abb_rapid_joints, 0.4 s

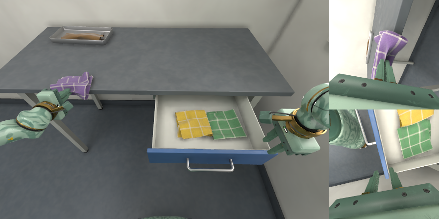R joints 105 79 -113 134 102 -89 -6, 353 -327 894, 6 0 -100, 100 -2 6, 29. L joints 55 68 -80 96 -29 -36 39, 606 412 871, 96 -1 -28, -28 0 -96, 2. Torso joints 296. Base. Head 0 52. Camera 158 -1 1324, 62 0 -79, 0 -100 0
T_ROB_R: MoveAbsJ [105.3,79.3,-113.5,134.4,101.8,-89.3,-5.9], vmax, fine, tool0;
T_ROB_R: g_MoveTo 29.2;
T_ROB_L: MoveAbsJ [54.7,68.1,-79.9,95.7,-28.6,-35.7,38.7], vmax, fine, tool0;
T_ROB_L: g_MoveTo 2.4;
Set_torso [295.9];
Set_base [0.0,0.0,0.0];
Set_head [-0.1,52.0];

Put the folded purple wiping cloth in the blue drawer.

T_ROB_R: MoveAbsJ [105.3,79.2,-113.4,134.4,101.8,-89.3,-5.8], vmax, fine, tool0;
T_ROB_L: MoveAbsJ [54.8,67.4,-80.0,96.6,-27.7,-36.1,37.4], vmax, fine, tool0;
T_ROB_L: g_MoveTo 5.2;
Set_base [3.5,5.3,0.5];
Set_head [0.0,52.0];
